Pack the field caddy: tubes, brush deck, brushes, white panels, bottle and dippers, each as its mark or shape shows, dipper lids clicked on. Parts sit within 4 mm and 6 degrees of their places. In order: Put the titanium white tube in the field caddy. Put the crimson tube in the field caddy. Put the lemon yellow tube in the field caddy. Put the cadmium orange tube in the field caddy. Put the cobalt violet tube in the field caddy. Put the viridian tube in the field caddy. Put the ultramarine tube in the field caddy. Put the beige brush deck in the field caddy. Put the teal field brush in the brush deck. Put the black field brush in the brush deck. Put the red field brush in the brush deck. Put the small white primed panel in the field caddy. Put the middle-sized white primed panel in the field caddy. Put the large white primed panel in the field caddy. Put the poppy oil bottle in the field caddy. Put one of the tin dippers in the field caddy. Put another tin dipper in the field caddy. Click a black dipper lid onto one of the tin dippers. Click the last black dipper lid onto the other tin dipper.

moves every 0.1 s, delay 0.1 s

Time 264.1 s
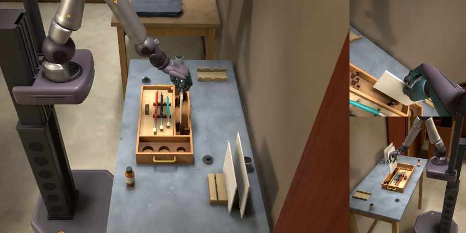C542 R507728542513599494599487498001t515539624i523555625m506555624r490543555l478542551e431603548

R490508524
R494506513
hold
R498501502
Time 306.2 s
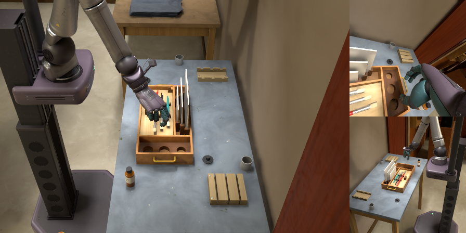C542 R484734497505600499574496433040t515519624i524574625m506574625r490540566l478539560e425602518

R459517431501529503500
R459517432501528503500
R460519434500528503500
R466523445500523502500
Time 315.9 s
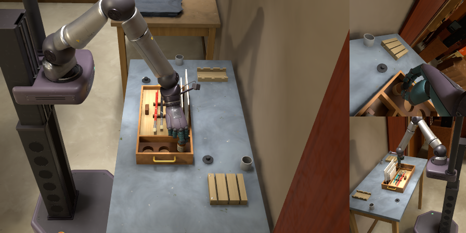C542 R508755496504600499527498404019t516528624i524564625m507560625r490543555l478542551e456626511

Rm500505500r500499502l500500503
Ri499500500r500498506l501498505
Rr500498504l501497504
Rr500498506l501498504
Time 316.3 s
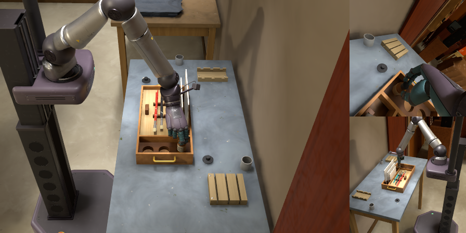C542 R508755496504600499527498404024t516527624i524566626m507565625r490542558l478541554e456626511

Rt499500500r500499505l500500502
Rl500500502
Rl500500502
Rt500499500i500502500m500501500r500500502
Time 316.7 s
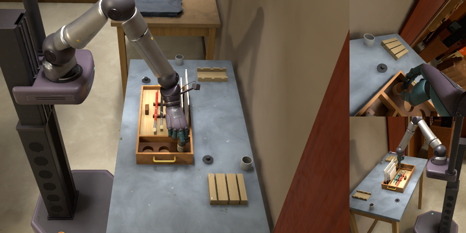C542 R508755496504600499527498404024t515527624i523566626m507566625r490540565l478539558e456626511

R500491499500499500500t500487500i500514500m500513500r500500501
R503477498t500483500i500518500m500518500
R518474495500495500500t500485500
R539482490500490500500
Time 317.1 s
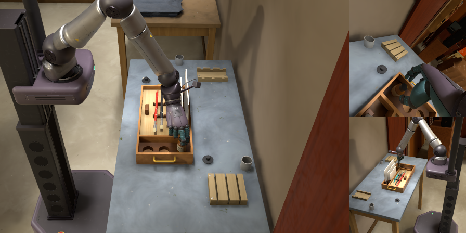C542 R509751496504600499528498404051t515514624i524580626m507580625r490540566l478539559e454624511

R558495486500486501500e511518487
R569504483500484501500e519530483
R573508482500483501500e522537481
R573510481500482501500e523541482
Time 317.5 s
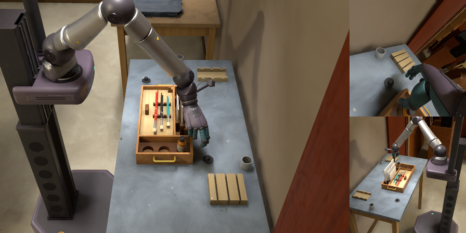C542 R527749492502600499542499409060t515509624i523584626m507585625r490540566l478539559e456627508

R573510481500482501500e523546482
R574510481500482500500e523552483
R573512482500482500500e523559484
R571515482500483500500e523567488
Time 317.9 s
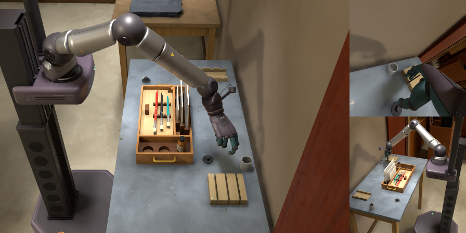C542 R552752486500600500560500420060t515509624i523584626m507585625r490540566l478539559e464642502

R556520485500486500500
R536526490500491499500
R517524495
hold
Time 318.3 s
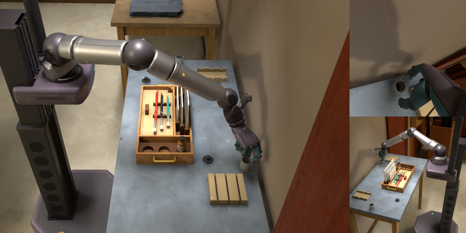C542 R570760481499600500571501430060t515509624i523584626m507585625r490540566l478539559e470662499

R501507500
hold
hold
hold
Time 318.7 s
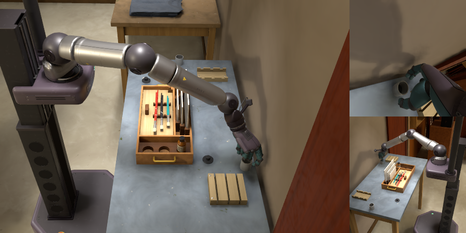C542 R571762481500600500572500430060t515509624i523584626m507585625r490540566l478539559e472666499

hold
R499506501t500506500i500495500m500495500
R499513501
R499514501i500495500m500495500
R499510500499499500500t500504500i500495500m500495500
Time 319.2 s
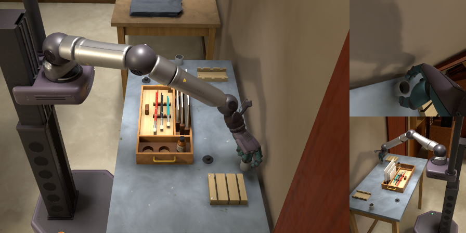C542 R571765481500600500572500430051t515514624i523580626m507580625r490540566l478539559e472668499

Rt500504500i500495500m500495500
Rt500504500i500495500m500495500
R499499500500500500500t500504500i500494500m500495500
Rt500504500i500494500m500495500
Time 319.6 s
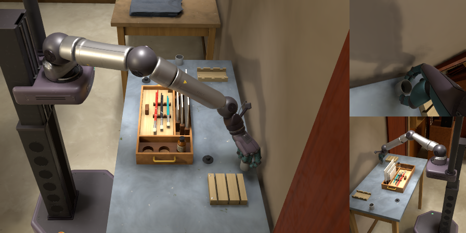C542 R571767481500600500572499431041t515518624i523574626m507574625r490540566l478539559e473669500

Rt500504500i500494500m500495500
Rt500499500i500500499m500498500
Rt501506499i500497499m500498499
Rt501512498i499495499m499496499r500500497l501500498
Rt501517497i499492499m499494498
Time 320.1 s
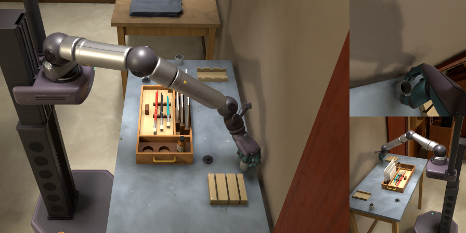C542 R571767481500600500572500431038t515518625i524571625m507571625r490540566l478539559e473669500

Rt501515497r500500497l501501497
Rt501515497i499491498m500493498r500500497
Rr500500497l500500498
Rr500500497l500500498
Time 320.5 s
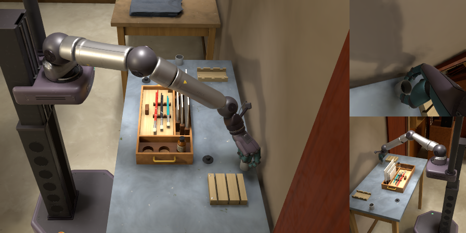C542 R571767481500600500572500431035t515520624i524571626m506571625r490540562l479540556e473669500

hold
R498490500500501500500r500501497l500501498
R497475501
R493454501500504500500e491468496
R488437503499507499500r500501498l500501498
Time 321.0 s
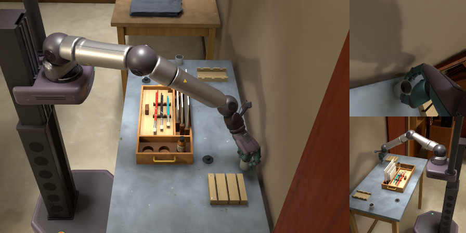C542 R571764481500600500572500430035t515520624i524571626m506571625r490541558l478541553e472667500

R477429505499514499500
R465430508499522498500
R449441511499532498500r499501499e478438518
R435458514498541497500e480445523
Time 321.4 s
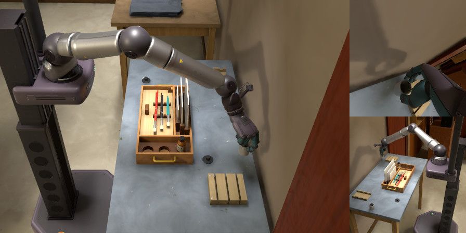C542 R565743482502600499561498421035t515520624i524571626m506570625r490542556l478542551e467649501

R425475515498547496500e483455525
R420488516498551495500e486465524
R418495515499552494500e487473520
R417499516499553494500e488478516
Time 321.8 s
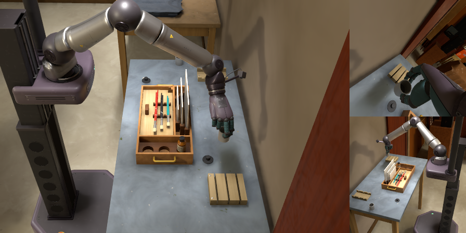C542 R543732487505600496516495401035t515520624i524571626m506570625r490542556l478542551e460632508

R417500516500553493500e486479511
R416500517501553493500e484480507
R418506516502552493500e484483502
R422516515502550493500e488489498
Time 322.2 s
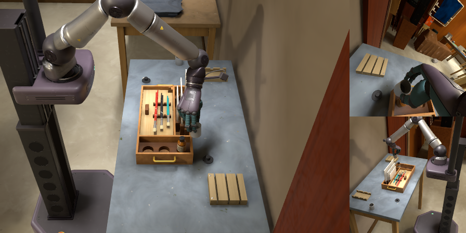C542 R516732492511599491457497410035t515520624i524571626m506570625r490542556l478542551e455623513

R435534513502542494500e501499504
R452554510502531496500e520512523
R470562507501519497500e532522535
R484556503501510498500e533526535
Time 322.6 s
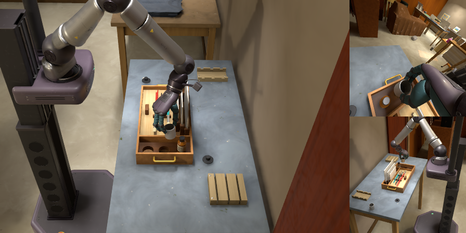C542 R494741496513598488420503441035t515520624i524571626m506570625r490542556l478542551e454622515

R492540501500505499500e524522524
Re514514513
R497509499
R499502499t501510499i499493499m500496499r500501500
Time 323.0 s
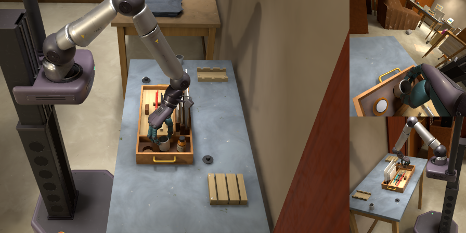C542 R490757497513598487414505448035t515520624i524571626m506570625r490542556l478542551e463629524

hold
Rt501511498
hold
hold
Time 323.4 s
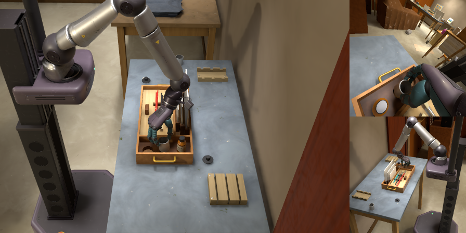C542 R490758497513598487414505449035t515520625i524571626m506570625r490543556l478542551e463629525

R499501501e502501506
R498503502498500499500e505502518
R499505503497500498500e506504527
R498506502497500498500e506505526
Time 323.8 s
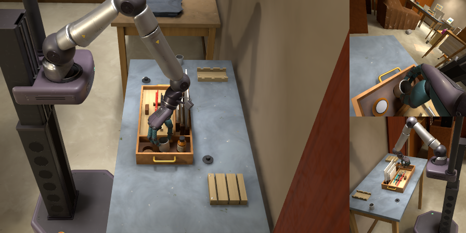C542 R490758497514598486414505449035t515520624i524571626m506570625r490543556l478542551e464630527

R498505501e505505520
R497504502e504504514
R496503502e503503512
R497503502e503503509
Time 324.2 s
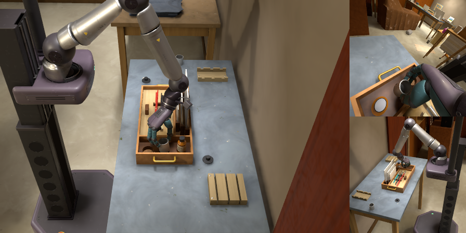C542 R490760498515598484414505448035t515520624i524571626m506570625r490543556l478542551e465631534

R498504500501500501500e504505506
R501504498504500504500e505508500
R503505496506500506500t500513498i499491498e506510493
R505506495508500508500t499514497m500495498e507512486
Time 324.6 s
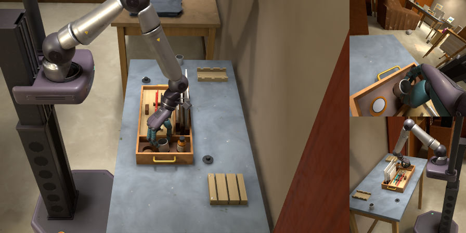C542 R489761498514598485414504449035t516520624i524571626m506570625r490543556l478542551e466632536

R504506496509500509500i499489497
R504507496509500508500
R499499500499500499500
hold
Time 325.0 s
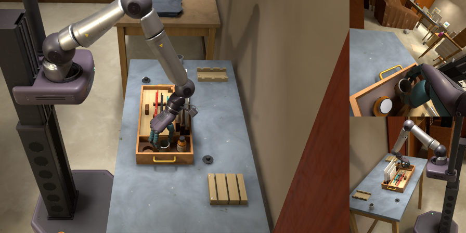C542 R491762496505600494414501449034t515521624i525571626m506569624r490543556l478542551e468635531

hold
R498499501499500499500
Rt502514497i498490498
hold
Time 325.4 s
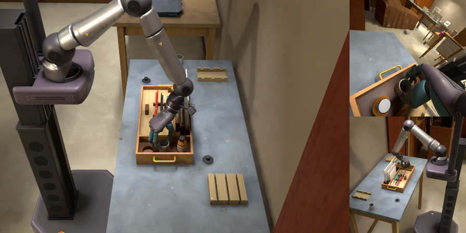C542 R490762497508599490414502449034t513521624i525571625m506569624r490543556l478542551e468634534

R499499500t502512498i498491498m501498499
R497493501497500496500t502510499m501498500
R496486502493500492500i498491498e492488526
R496485502493500492500e491488529
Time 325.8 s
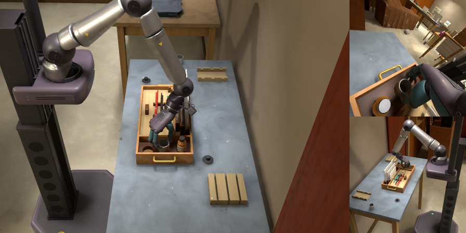C542 R490761497509599490414502449034t514521624i524571625m507569625r490543556l478542551e467634534

Re494493520
hold
hold
hold
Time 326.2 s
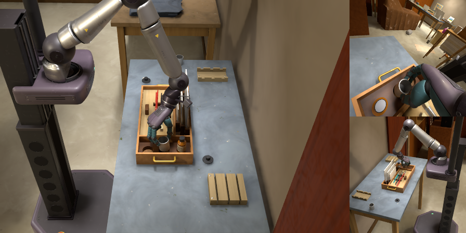C542 R490758497515598484414505449035t514520624i524571625m507569625r490543556l478542551e465630541

R499499500
hold
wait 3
Rt503511498
R499500498
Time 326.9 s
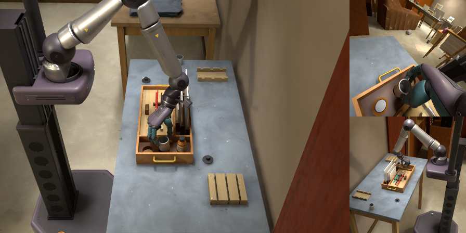C542 R490758497515598484414505449035t514520624i524571625m507569625r490543556l478542551e465630541

hold
hold
hold
hold
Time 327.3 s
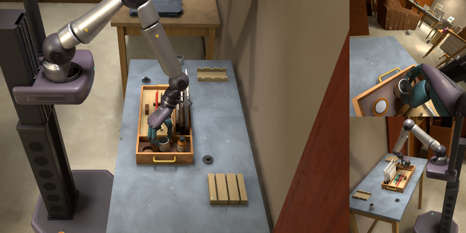C542 R490758497515598484414505449035t516520624i524571625m507569625r490543556l478542551e465631541

R499500500498501500500
R499502501494501499500e505508519
R499505503490502498500
R498506503490501497500e506516534
R498507503493501498500e505514527
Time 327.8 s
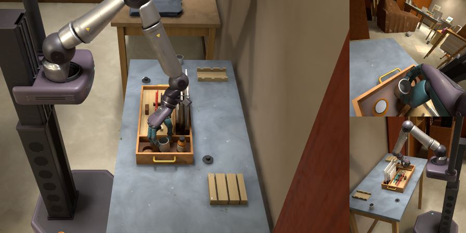C542 R490759497516596477414502450035t516520624i524571625m507569625r490543556l478542551e466632546

R497505502e503511520
R496504503e502507514
R496503502501500500500e501506510
R498504501502500501500e502506506
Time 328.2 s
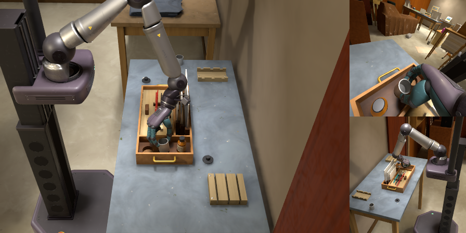C542 R489761498517595473413501450035t516520624i524571625m507569625r490543556l478542551e467636553

R500504498503500503500e504507501
R503504496505500506500t500511498i499492499m500499500e506508494
R504503494507500507500
R505503494508500508500
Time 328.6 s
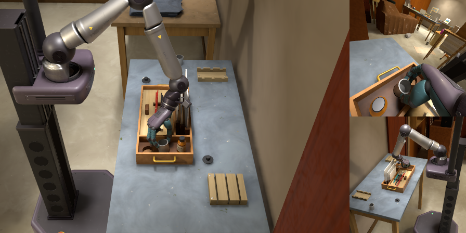C542 R489762498513596476413500450035t515520624i524571626m507569625r490543556l478542551e468638554

R504504494509499508500
R503505496507499506500
R501505497
R500504499
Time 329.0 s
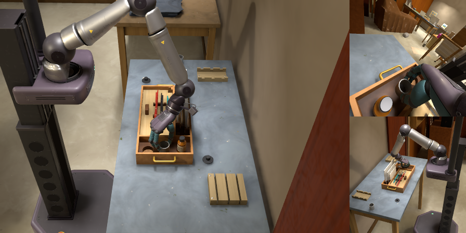C542 R491764497505599485414497449035t514521624i524571626m507569625r490543556l478542551e470640548

R499502499500500501500
hold
hold
Rt503510498i498491498m500498499
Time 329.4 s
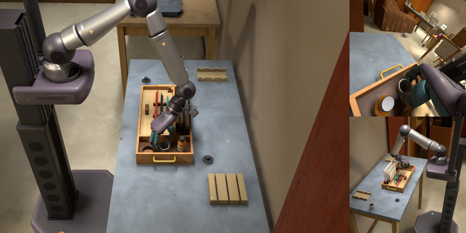C542 R491765497504599486414496449035t514521624i524571626m507569625r490543556l478542551e471641547

hold
R499500500t502506499i499495499m500499500
Rt499501500i500499500m500500501
Rt499499500i501502500m500502500
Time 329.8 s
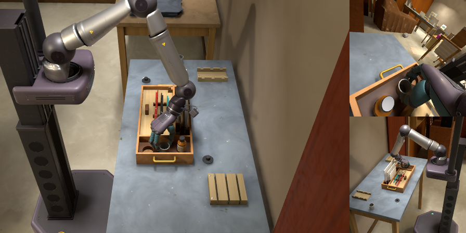C542 R491765497504599485414496449035t515520624i523571626m506569625r490543556l478542551e471641547

Rt499498500i500503500m500503500
Rt500498500
hold
Rt500501500i500502500m500502500r500500501l500500501
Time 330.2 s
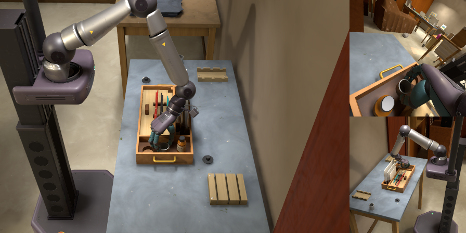C542 R491765497504599485414496449040t514518624i524574626m506572625r490543556l478542551e471642547

Ri500501500r500498503l501498503
Ri500500499r500497504l500499503
Rt501501500r500498506l501498505
Ri500499500r500499504
Rl500500503
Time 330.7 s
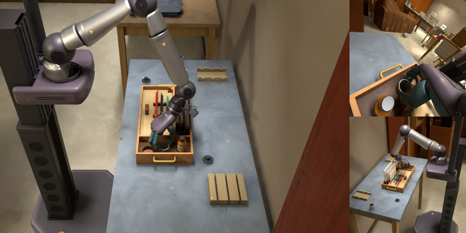C542 R491765497504599485414496449040t514519624i524575625m507574626r490540561l478540555e471642547

R499498499t500497500i500503500m500504500r500500502l500500502
R499487499t500490500i500510500m500510500r500500502
R499471500r500500502
R499460513500492501500r500500502l501500501
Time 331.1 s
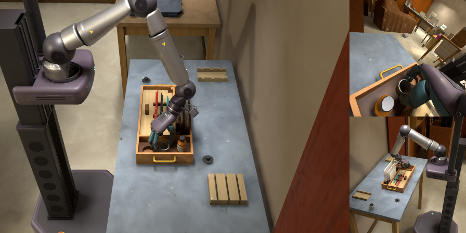C542 R491764497504599485414496449047t515516624i524578626m507578626r490540564l478540558e471641547

R499456530500482502500
R497467550500470504500m500501500
R493481565500462505500e467473542
R491493574500457506500
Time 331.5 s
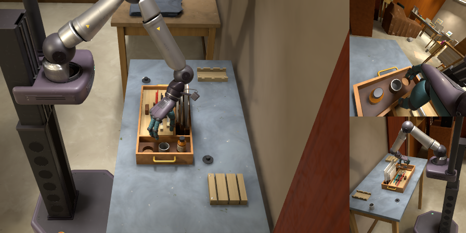C542 R491751505504599486424494436060t515509624i524584626m507584625r490540566l479539559e462630554

R490498578500455507500
R489499578500454506500
R489500578501453506500
R489499578501453505500e464489534
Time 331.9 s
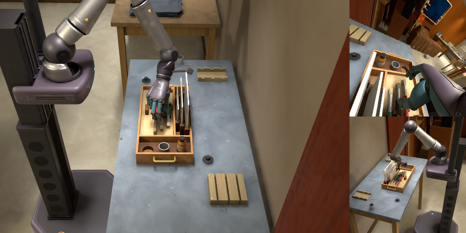C542 R488749530503599488465490407060t515509624i524584626m507584625r490540566l479539559e451624570

R489500578501453506500e465491529
R490499578501454505500e467492525
R492500578501453505500e468494522
R496499579501453504500e472496519
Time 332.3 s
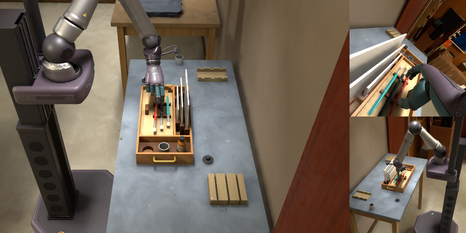C542 R485749556503600491519490402060t515509624i524584626m507584625r490540566l479539559e439621580

R501500578501452504500
R508499578502453504500
R514500577502453504500
R519499576502453503500
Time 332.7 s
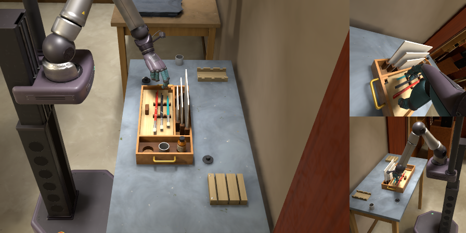C542 R485749583502600493568493427060t515509624i524584626m507584625r490540566l479539559e431620586

R522499575502453503500
R524499575502453502500
R525499574502453502500e513510503
R526499574502453502500
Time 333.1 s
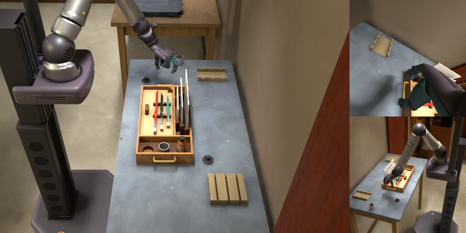C542 R492749609501600495596498473060t515509624i524584626m507584625r490540566l479539559e430621589

R526499573503453502500
R526499572503454501500
R525499571503454501500
R523507568503457501500
